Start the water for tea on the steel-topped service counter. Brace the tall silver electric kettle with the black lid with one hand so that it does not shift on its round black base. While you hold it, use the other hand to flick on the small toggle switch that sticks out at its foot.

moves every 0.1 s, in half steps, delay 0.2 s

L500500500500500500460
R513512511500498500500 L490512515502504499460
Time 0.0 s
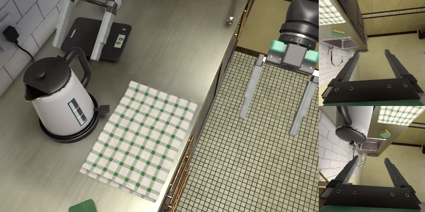C559 R453622355466554423592500460080e498602456 L544628315466554423592500460080e589603417

R531530528502494499500 L475528538507510496460
R554550548504488498500 L459548568511516494460
R568564561505486497500 L447562586514520492460
R576572568510484497500 L441570596516524491460
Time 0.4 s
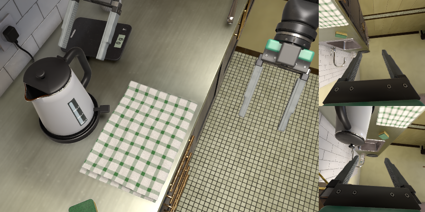C559 R456625358468554422592500462080e499603459 L542631318464556425590500457055e590603419

R579576571511484496500 L438572600516526491460
R579576571514482497500 L439572602516526491500
R579578573518484495500 L439572602515526490500
R579576573519482494500 L441572601517526489500
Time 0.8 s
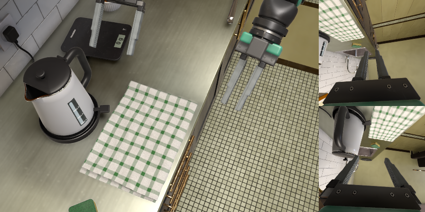C559 R470638370476559423596500471080e505606472 L531644336457565437583500444013e590605425

R579578573519484494500 L440572599514526488500
R570568566518484495500 L448564588512522489500
R556556553514488497500 L458552573511518492500
R536534533508492498500 L473532547508512493500
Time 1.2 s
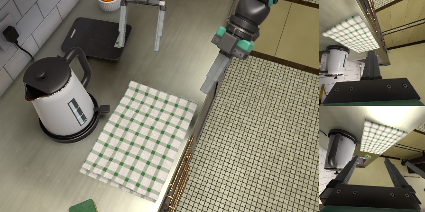C559 R484652383486568428598500481080e509606484 L520657354454573450573499432000e590605429

R519518515
L495504507
hold
hold
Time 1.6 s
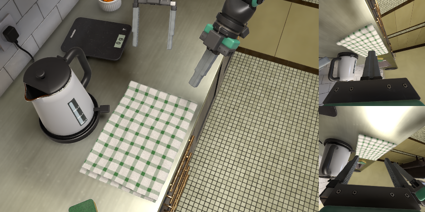C559 R490658389490572431599500485080e510606490 L515662362453577456568500427000e589605430

hold
B503500495
B509500483
B518500466
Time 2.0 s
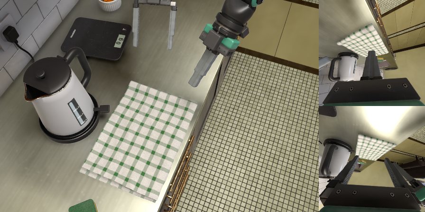C559 R490658389490572431599500485080e510606490 L515662362453577456568500427000e588605430

B527499450
B533499438
B537498431
B538498429
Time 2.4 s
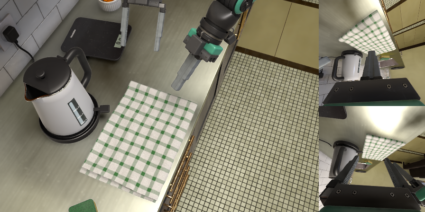C559 R479658389483572433597500475080e510606488 L501662359449577461560500420000e583605421

R498500501 B536498433
B531499441
B525499453
B517500468
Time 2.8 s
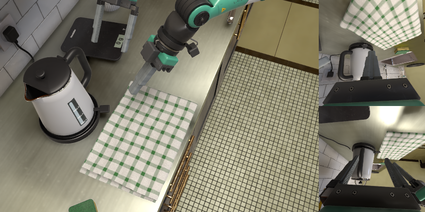C559 R459658391470572437590500456080e509606482 L475662358442577472543500410000e567605402

B507500485
hold
hold
hold
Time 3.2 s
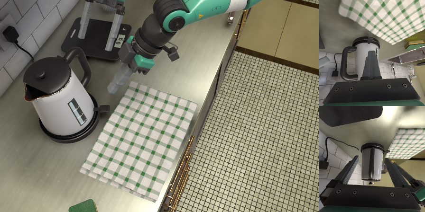C559 R451658394465572440586500449080e509606480 L464662359440577477535500406000e558605394

hold
hold
R487494475502500499500 L484516495
R473492451504500498500 L467534490
